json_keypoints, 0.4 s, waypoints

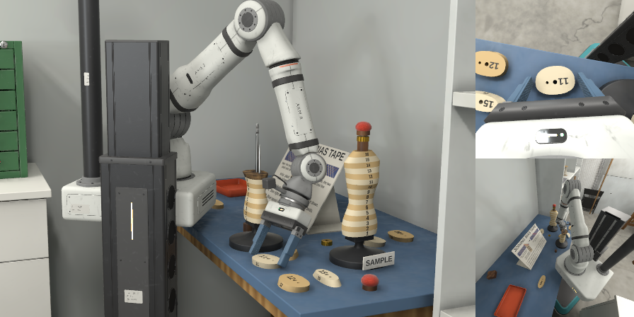R -225 -332 19, -40 35 -85, 66 75 0, 92. Base. Camera -1707 -550 495, 97 19 -17, 19 -98 1
{"arm": {"points": [-177.0, -374.8, 120.8, -261.8, -374.3, 19.2, -188.0, -290.5, 19.4]}, "base": [0.0, 0.0, 0.000]}

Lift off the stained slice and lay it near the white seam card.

{"arm": {"points": [-179.3, -372.7, 128.8, -266.0, -373.9, 27.3, -188.1, -286.2, 27.4]}, "base": [0.2, 0.0, 0.000]}
